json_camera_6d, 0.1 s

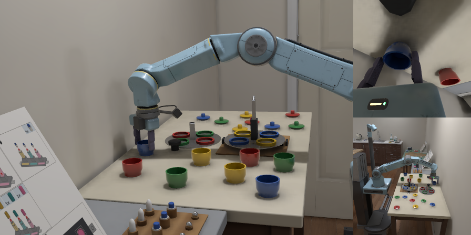R -77 83 1326, 6 97 24, 60 16 -78, 64. Base. Camera 1287, -6 -97 -24
{"arm": {"position": [-0.077, 0.083, 1.326], "rotation": [0.795, -0.194, 0.575, 0.604, 0.160, -0.781], "gripper": 0.064}, "base": [0.000, 0.000, 0.000]}

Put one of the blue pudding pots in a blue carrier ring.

{"arm": {"position": [-0.077, 0.083, 1.326], "rotation": [0.789, -0.196, 0.582, 0.610, 0.147, -0.779], "gripper": 0.024}, "base": [0.000, 0.000, 0.000]}
